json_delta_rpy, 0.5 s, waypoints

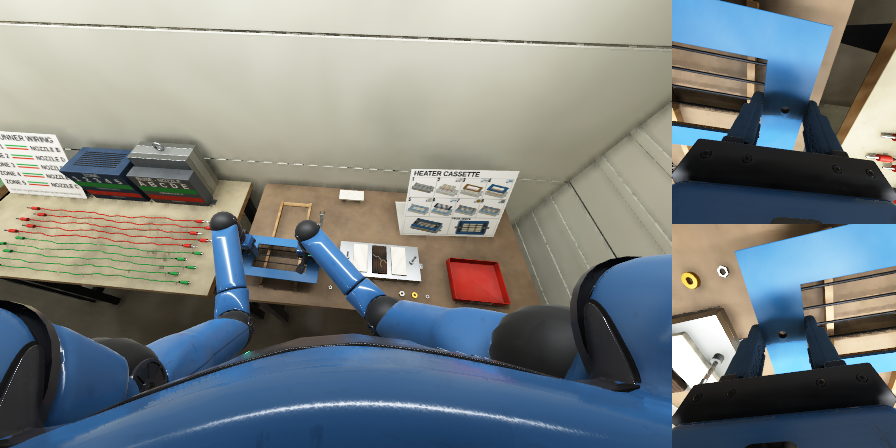R 444 58 83, -1 0 -100, 19 98 0, 49. L 494 314 85, 0 -1 -100, 20 98 -1, 49. Base. Camera 100 -3 897, 53 -4 -85, -7 -100 0

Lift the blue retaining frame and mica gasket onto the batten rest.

{"right": {"position": {"x": -0.8, "y": 5.5, "z": -51.1}, "rotation": {"roll": 0.1, "pitch": -0.4, "yaw": -0.1}, "grip": 0.66}, "left": {"position": {"x": 0.9, "y": 8.3, "z": -51.1}, "rotation": {"roll": 0.6, "pitch": 0.1, "yaw": -0.1}, "grip": 0.66}, "base": {"forward": -0.2, "left": 0.1, "turn_left": 0.0}}
